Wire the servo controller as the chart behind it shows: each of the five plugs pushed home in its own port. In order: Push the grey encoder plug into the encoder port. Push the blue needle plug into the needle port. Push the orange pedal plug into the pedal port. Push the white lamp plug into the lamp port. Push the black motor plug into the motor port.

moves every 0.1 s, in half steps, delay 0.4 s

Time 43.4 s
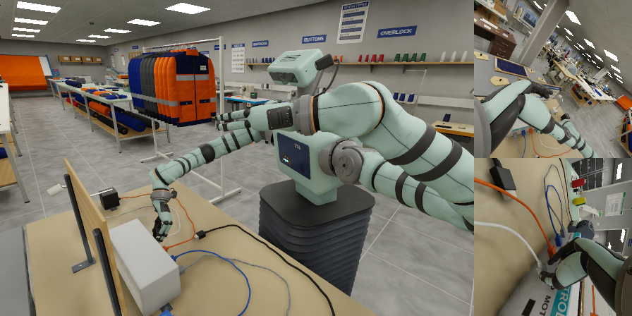C522 R436629396460584463567500426012t516522603i514557606m506538554e464593495 L501525362455516588587485548081t513510603i518411604m503411605e603555324

R582504553500500500500m500500501
R580510551
R571514547498500500500
R550514532
R530512519
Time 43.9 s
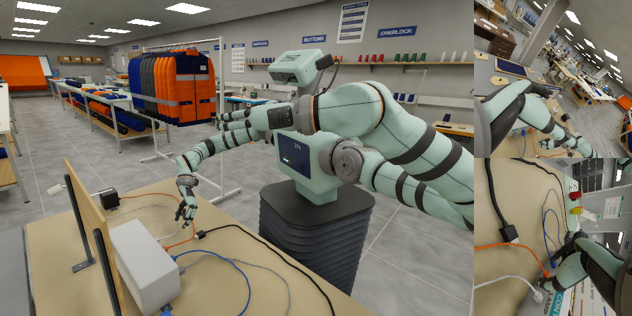C522 R457623410458583463567500426023t513515604i513563606m506537562e465593516 L501525362455516588587485548081t513510603i518411604m503411605e603555324

R514508510
R505506505
hold
R502498502
hold
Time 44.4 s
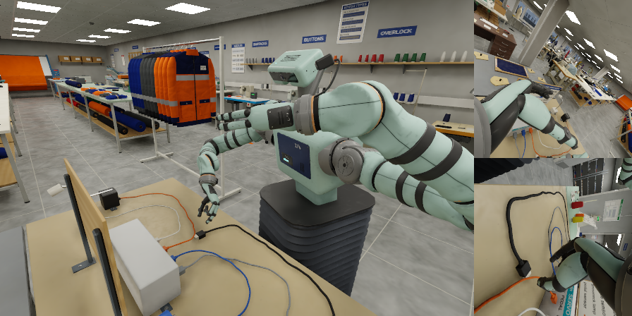C522 R471627419457582462567500425023t513515604i513563606m506537562e468597523 L501525362455516588587485548081t513510603i518411604m503411605e603555324

hold
R495510497
R490524491500502500500
R488542488
R487556486500502500500
R492548491500502500500
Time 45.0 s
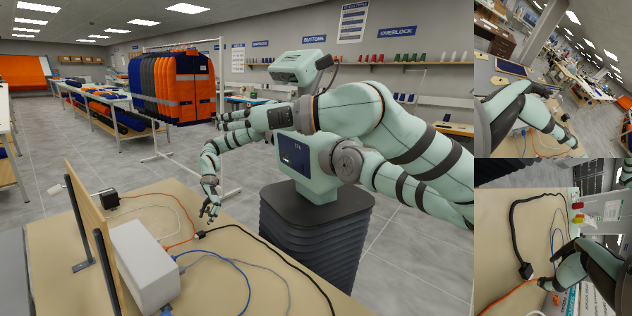C522 R471629419458582462567500426023t513515604i513563606m506537562e469598523 L501525362455516588587485548081t513510603i518411604m503411605e603555324

R498528498
R501512504
R503502504
hold
hold
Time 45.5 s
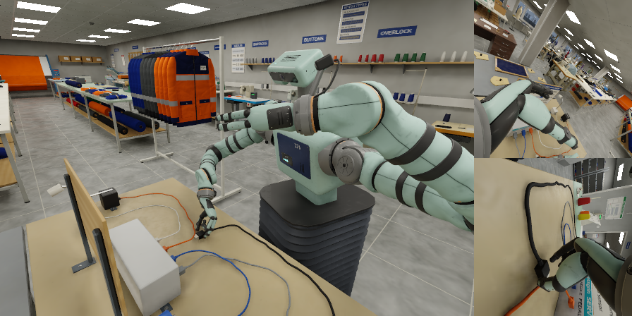C522 R468641416457583463566500425023t513515604i513563606m506537562e471604521 L501525362455516588587485548081t513510603i518411604m503411605e603555324

Rt500503500i500496500
Rt500505500i500494500
Ri500494500
Rt500504500i500493500
Rt500504500i500493500
Rt499504500i500493500
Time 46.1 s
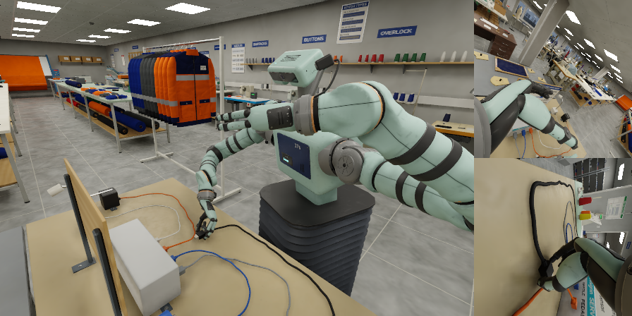C522 R468641416457582463566500424021t513516604i513562606m506537562e472604521 L501525362455516588587485548081t513510603i518411604m503411605e603555324

Rt499500500i500497499
Rt500505499i501493498
Rt501511497i502489496m500500497
Rt501515496i502486495
hold
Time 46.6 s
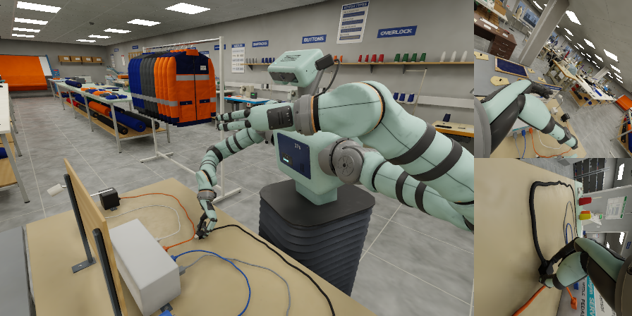C522 R468641416457582463566500424013t513520605i513554606m506537562e472604521 L501525362455516588587485548081t513510603i518411604m503411605e603555324

Rt501515496m500500497
hold
Rm500500497
hold
R503496504t501514496m500500498
R510492510
R517486517m500500498
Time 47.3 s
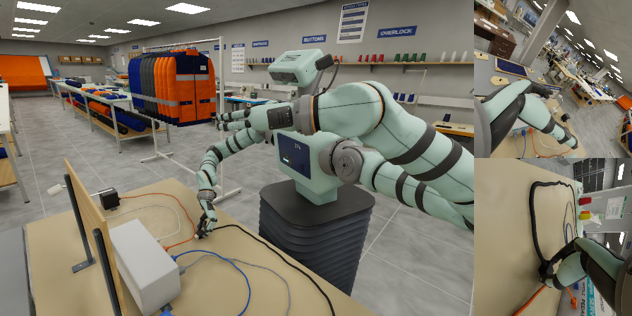C522 R468641416457582463566500424011t513521604i513552605m506537557e472604521 L501525362455516588587485548081t513510603i518411604m503411605e603555324

R512466522
R499446520500498500500
R471446509m500501498
R445456497
R431470489500498500500
R427482488
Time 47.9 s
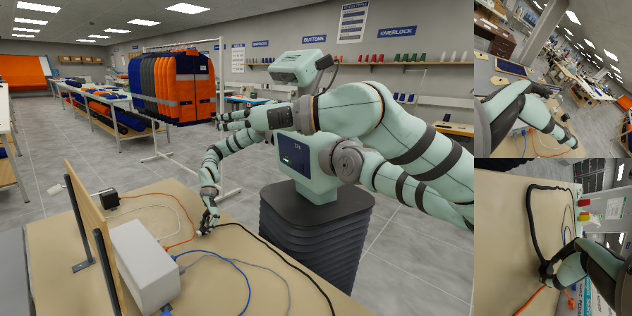C522 R470638419457582463565500424011t513521604i513552605m506537554e471603524 L501525362455516588587485548081t513510603i518411604m503411605e603555324

R427490486
R426496484500498500500
R426502482
R428508482
R435512478
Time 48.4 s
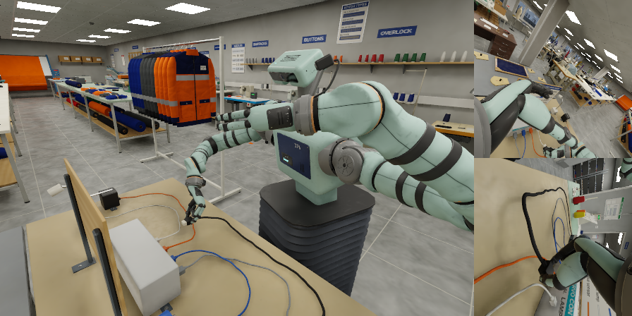C522 R456628418458583462567500426011t513521604i513552605m506538552e466593522 L501525362455516588587485548081t513510603i518411604m503411605e603555324

R445514475500500502500
R462510480
R479504485498500502500
R490500491
R495498497
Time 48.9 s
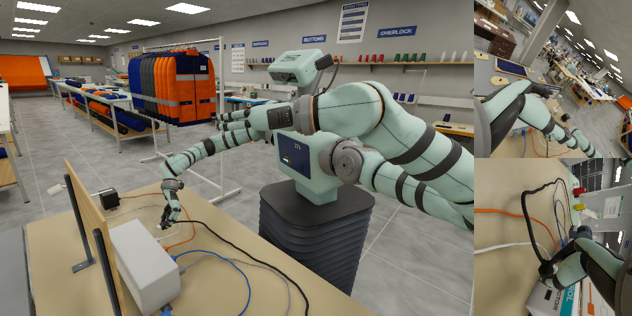C522 R436630412459583462568500427011t513521604i513552605m506538552e464592512 L501525362455516588587485548081t513510603i518411604m503411605e603555324

hold
hold
hold
hold
hold
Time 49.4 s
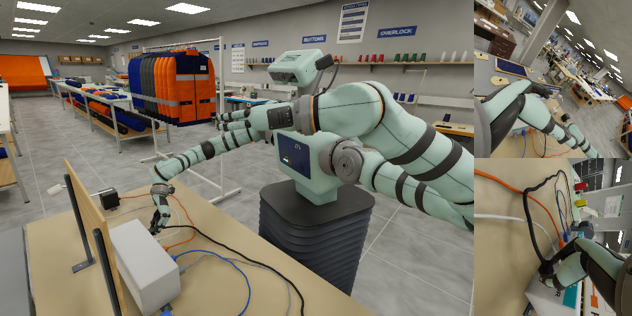C522 R429632408459582461568500427011t513521604i513552605m506538552e463593505 L501525362455516588587485548081t513510603i518411604m503411605e603555324

hold
R498498500503498495500
R493496497507498491500
R493496493
R493496493502500498500
R493496495
R492496499
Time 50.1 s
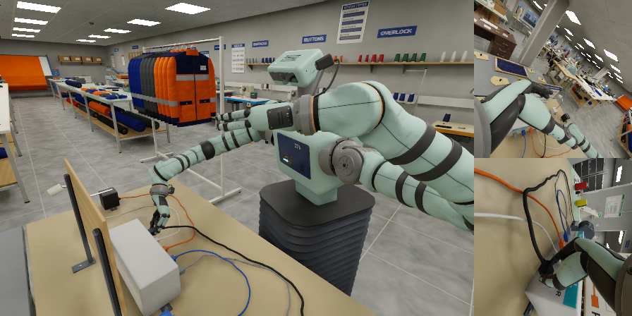C522 R429632408460583462569500427011t513521604i513552605m506538552e463593504 L501525362455516588587485548081t513510603i518411604m503411605e603555324

R494496501
hold
R498498500
hold
hold
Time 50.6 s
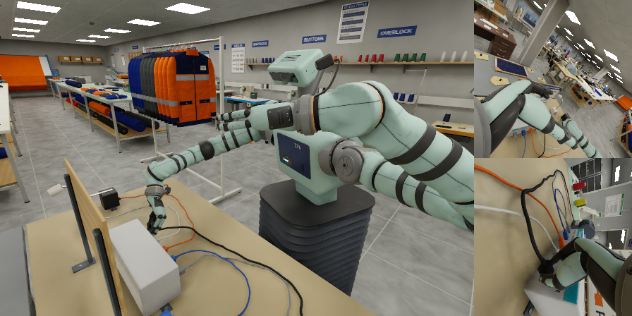C522 R427632406463585464569499428011t514522604i513553605m506538552e463592500 L501525362455516588587485548081t513510603i518411604m503411605e603555324

hold
R492498499500498502500t501524492i504475490m500499501
R488498498503494504500t503536483i508464479
R487498496503492504500t505540478i509460473
R485500494503494504500t504540478i508459472
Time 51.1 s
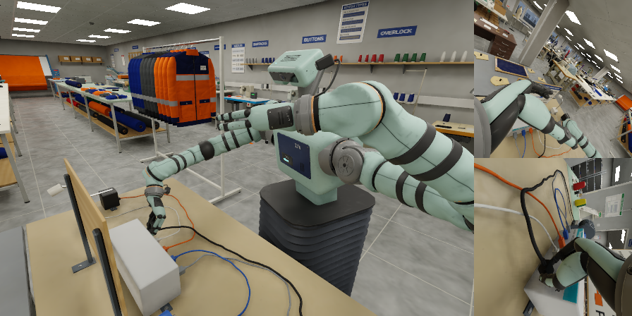C522 R427632406463585464569499428011t514522604i513553605m506538552e463592499 L501525362455516588587485548081t513510603i518411604m503411605e603555324

R483500493m500501500
R483500493t502537479
R487500496t501536480
Rt502537479
R489502496
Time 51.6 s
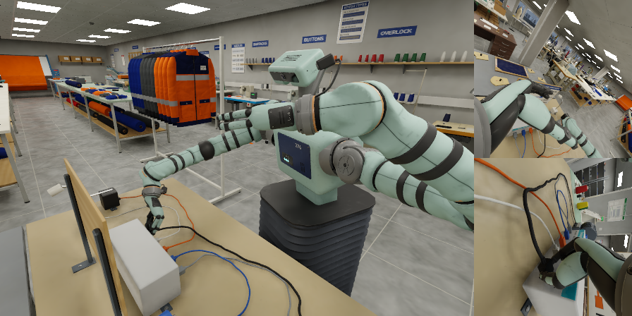C522 R425632405463585463573502431008t516525603i513554606m506537553e463591496 L502525362455516588587485548081t513510603i518411604m503411605e603555324

hold
hold
R496500499498508498500t500529487i506465482
R502500502495512497500t500510497i502487496
R505500503495510497500t501500500i500501500
R507500503t501500499i500502500
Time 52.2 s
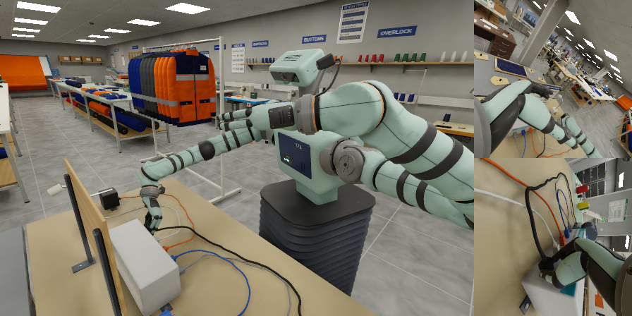C522 R424632405463585463573502432008t517526603i513555606m506538553e463590493 L502525362455516588587485548081t513510603i518411604m503411605e603555324

R509498503t501500499i499502500
R509494503t502500499i500502500
R509480507t501497500i500505500m500500501
R510466510t499490501i500510500m500499504
R518446521t497483501i500513500m500498506
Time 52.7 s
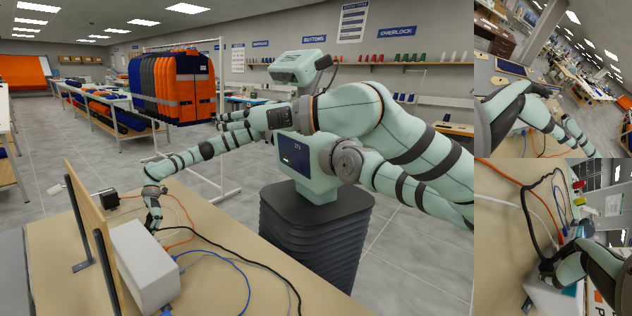C522 R425632405463585464569499427012t516522604i513557606m506538553e463591497 L501525362455516588587485548081t513510603i518411604m503411605e603555324

R526432534t496481500i499516499m499499506
R534432547t497486500i499513499m499500505
R542440556
R545446561i500504500m500500502
R545452563
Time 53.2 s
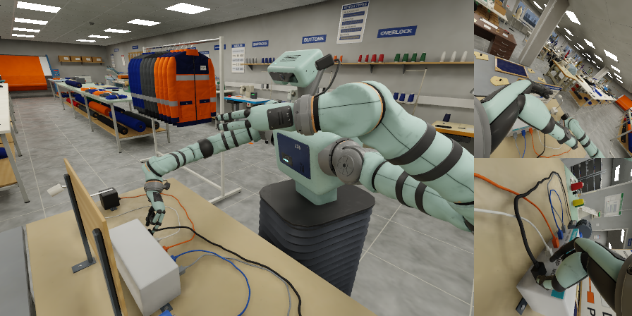C522 R427625407462585464569499427026t516513604i513566606m506537557e462589502 L501525362455516588587485548081t513510603i518411604m503411605e603555324

R547458561
R542464556
R531474541
R521484527
R510492512
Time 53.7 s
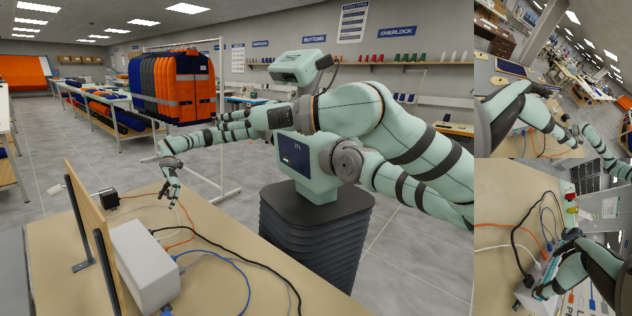C522 R440609423462585464568500427047t513499604i512580605m505537562e462580525 L501525362455516588587485548081t513510603i518411604m503411605e603555324

hold
R500496502
hold
hold
R502498502
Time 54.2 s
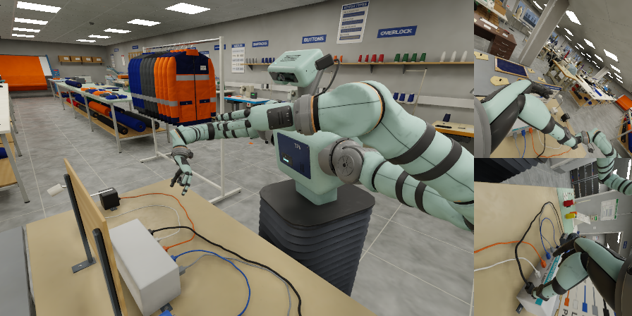C522 R446605431462585464569499427047t513499604i513580605m505536562e464577531 L501525362455516588587485548081t513510603i518411604m503411605e603555324

hold
hold
hold
hold
hold
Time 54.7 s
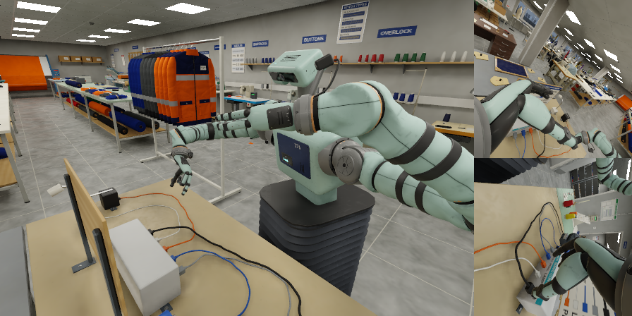C522 R446604431463585464569499427047t513499604i513580605m505536562e464577531 L501525362455516588587485548081t513510603i518411604m503411605e603555324

hold
hold
hold
hold
